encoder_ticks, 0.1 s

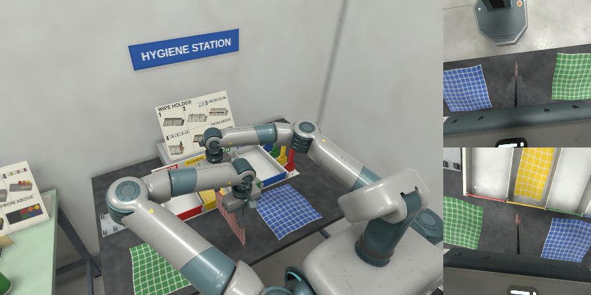R joints 101 -3 -93 69 -79 91 70, 631 125 185, 0 0 -100, 3 -100 0, 2. L joints 113 34 -100 132 -74 80 -83, 424 120 184, 0 0 -100, -3 100 0, 2. Torso joints 664. Base. Camera -88 419 982, 73 -33 -60, -44 -90 -4
3199,2016,992,2834,1153,3079,2841,2,3332,2437,913,3551,1206,2960,1101,2,664,0,0,2048

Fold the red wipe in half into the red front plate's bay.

3204,2014,995,2827,1157,3085,2837,1,3338,2437,920,3546,1219,2966,1096,0,664,0,0,2048
